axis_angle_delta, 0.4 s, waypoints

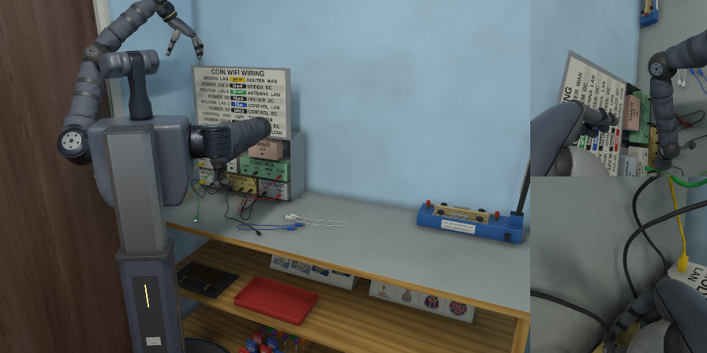R 658 -217 804, 45 -61 -65, 46 79 -42, 0, tips 16 37 124, 16 57 126, 6 45 62, -10 43 56, -22 42 51. L 421 -91 1451, 16 16 -97, -13 98 14, 96, tips 15 12 123, 21 -106 124, 4 -106 125, -13 -107 122, -28 -104 102. Base. Camera -1350 -372 1599, 94 -1 -35, -2 -100 -3

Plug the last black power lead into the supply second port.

right position: 1.0 -1.3 0.2; rotation: -0.58 -0.47 -0.67 0.7; thumb: 0.4 3.4 -1.7; index: 0.6 -3.5 -2.0; middle: 0.0 0.0 0.0; ring: 0.0 0.0 0.0; little: 0.1 -0.1 0.1
left position: 0.2 -0.2 -0.1; rotation: 0.75 0.66 0.02 0.1; thumb: 0.0 0.0 0.0; index: 0.0 0.0 0.0; middle: 0.0 0.0 0.0
